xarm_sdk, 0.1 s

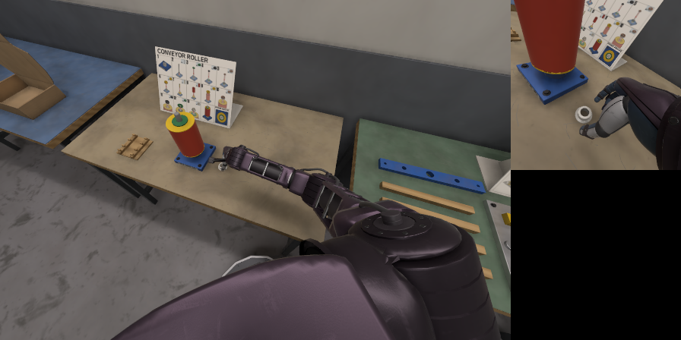R 559 -53 66, 12 36 -93, 95 -33 0, 33, tips 13 8 105, 13 71 106, 5 37 63, -8 34 56, -17 33 50. Base. Camera 115 -26 693, 49 -19 -85, -36 -93 0
arm.set_servo_cartesian([558.9, -52.7, 66.2, -179.7, -22.0, 70.9])
arm.set_gripper_position(351)
arm.move_thumb(12.8, 8.0, 104.9)
arm.move_index(12.9, 70.9, 105.7)
arm.move_middle(5.5, 36.8, 62.7)
arm.move_ring(-8.4, 34.0, 55.9)
arm.move_little(-17.3, 32.5, 50.2)
base.move(0.0, 0.0, 0.0)

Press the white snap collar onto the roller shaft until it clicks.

arm.set_servo_cartesian([558.9, -52.8, 66.3, -179.7, -22.0, 70.9])
arm.set_gripper_position(352)
arm.move_thumb(12.9, 7.9, 104.9)
arm.move_index(13.0, 71.1, 105.7)
arm.move_middle(4.7, 36.9, 62.0)
arm.move_ring(-8.5, 34.0, 56.1)
arm.move_little(-17.8, 32.5, 50.1)
base.move(-0.1, -0.2, 0.0)
